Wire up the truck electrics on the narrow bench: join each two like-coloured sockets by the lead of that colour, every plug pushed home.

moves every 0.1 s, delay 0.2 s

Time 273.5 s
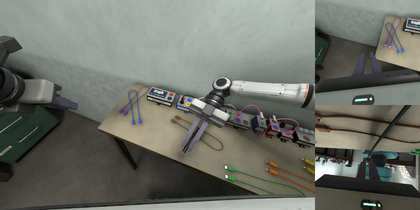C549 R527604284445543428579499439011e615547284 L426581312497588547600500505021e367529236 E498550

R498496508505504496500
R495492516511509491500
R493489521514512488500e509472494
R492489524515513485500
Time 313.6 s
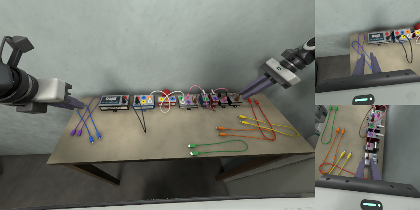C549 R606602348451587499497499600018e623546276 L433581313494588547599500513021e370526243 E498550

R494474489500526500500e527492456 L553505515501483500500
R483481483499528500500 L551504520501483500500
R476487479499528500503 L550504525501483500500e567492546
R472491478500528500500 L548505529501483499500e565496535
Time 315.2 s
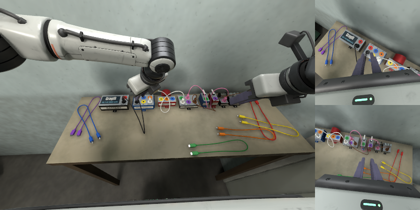C549 R572580318497588547600500507021e638537248 L481593337466587537573500568021e433519296 E498550

hold
L492508507
L486515514
L488517513
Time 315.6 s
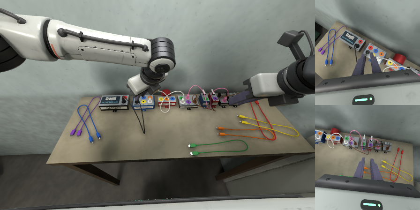C549 R572580318497588547600500505021e637537250 L481593338466586537573500568021e433519296 E498550

L493514507
L498514502e500504501
L500514501
L502511499
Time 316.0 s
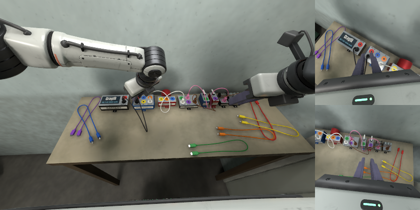C549 R572580318497588547600500505021e637537250 L476601342466587536573500568021e430523296 E498550

L502507498
L502503498
L502501498
hold
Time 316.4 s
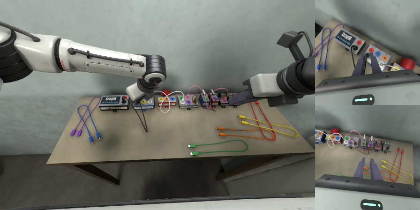C549 R572580318497588547600500505021e637537250 L477605342466586537573500568021e431525297 E498550

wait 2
L500499500500500500479
hold
L500500500
hold
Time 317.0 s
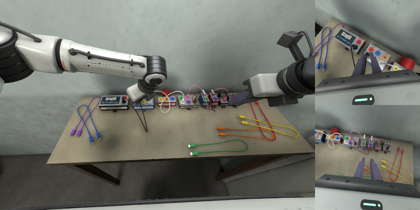C549 R572580318497588547600500505021e637537250 L477605341466586537573500568021e431525297 E498550

hold
hold
hold
hold
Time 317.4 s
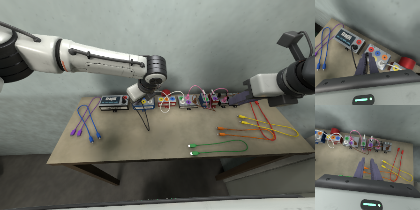C549 R572580318497588547600500505021e637537250 L477605341466586537573500568011e431525297 E498550

L500502500
L500504500
L500508500
L500513499
L500514499
L500512499498501499500
L500506499
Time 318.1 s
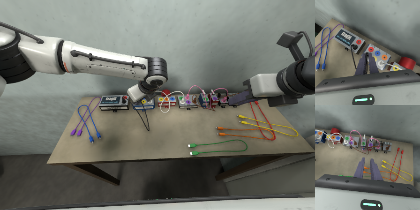C549 R572580318497588547600500505021e637537251 L477605342465585538573500568011e432526297 E498550

L500501499
L500499500
hold
hold
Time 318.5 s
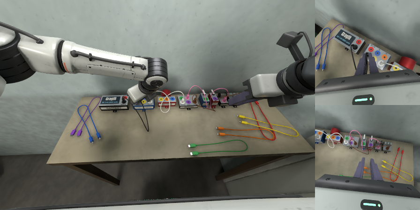C549 R572580318497588547600500505021e637537250 L478605341465586538574500568011e432526297 E498550

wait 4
L500499500
hold
hold
L500499500500500500510
L500499500500500500506
hold
hold
hold
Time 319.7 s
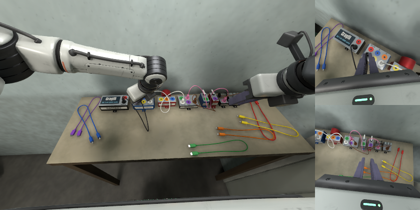C549 R572580318497588547600500505021e637537250 L478605341466587537574500568011e431526297 E498550

hold
L501496498
L504489495
L507478492500502500500e501484497
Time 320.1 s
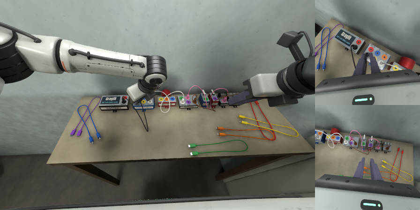C549 R572580318497588547600500505021e637537250 L478605341466586537574500568017e431525297 E498550

L510467488500506500500
L499463488500510500500
L477468490500515500500
L463481493499517500500
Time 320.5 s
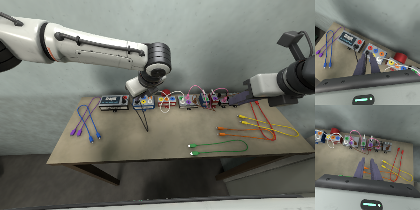C549 R572580318497588547600500505021e637537250 L481593337469586539578500563017e431519295 E498550

L461497496499515500500
L471509499499511500504
L485516501500507500500e481506492
L495515502500503501500
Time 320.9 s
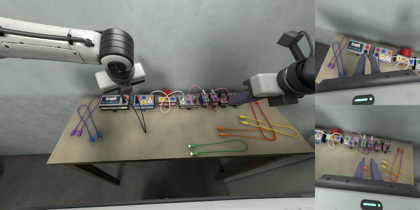C549 R572580318497588547600500505021e638537250 L466587334479587545590500543017e411515288 E498550

L499508501
hold
L500500500500500500500
hold
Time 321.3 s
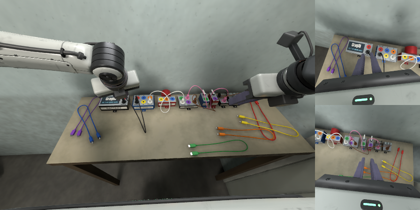C549 R572580318497588547600500505021e637537250 L464592335480587546592500539021e406517286 E498550

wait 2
L496508511
L492515520
L492517517
L495515509
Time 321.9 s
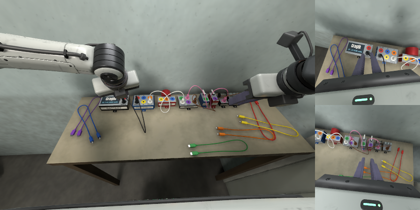C549 R572580318497588547600500505021e637537250 L463595338481587546592500539021e405518286 E498550

L497514504500500500500
L498515501
L498512498
L499509496
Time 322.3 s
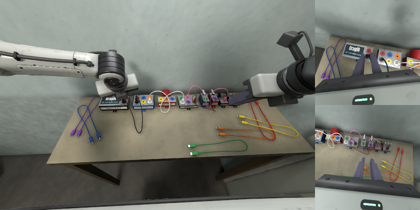C549 R572580318497588547600500505021e637537250 L461601342481587546592500538021e405523287 E498550

L500505496
L500503497
hold
hold
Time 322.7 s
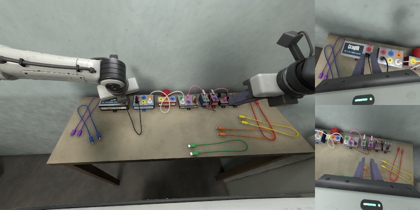C549 R572580318497588547600500505021e637537250 L461603341481587546592500538021e405524288 E498550

hold
L499501500500500500479
hold
hold
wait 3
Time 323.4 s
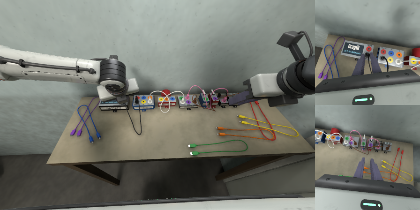C549 R572580318497588547600500505021e637537250 L461604340481587546592500538021e405524288 E498550

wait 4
L501502500
L501504500
L500508500
L500513500e501503501
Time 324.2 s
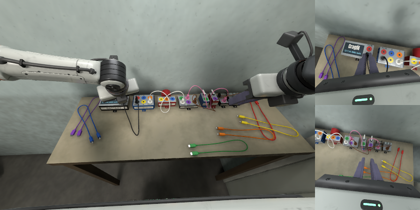C549 R572580318497588547600500505021e637537250 L461604340481586546592500539011e405524288 E498550

L500514500
L500513500
L500507500
L500501500
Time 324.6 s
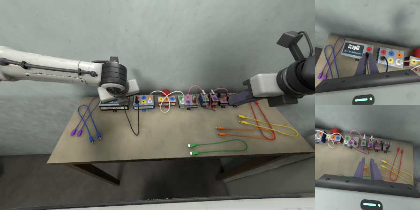C549 R572580318497588547600500505021e637537251 L461604341480585549592500539011e406524289 E498550

L500500500
hold
L500500500
hold
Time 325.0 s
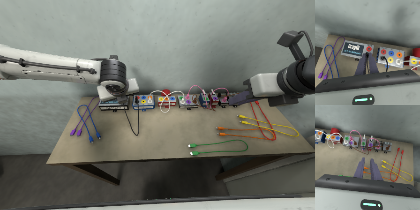C549 R572580318497588547600500505021e637537250 L461604340481586546592500538011e406524288 E498550

L500500500500500500510
L500500500500500500506
hold
hold
hold
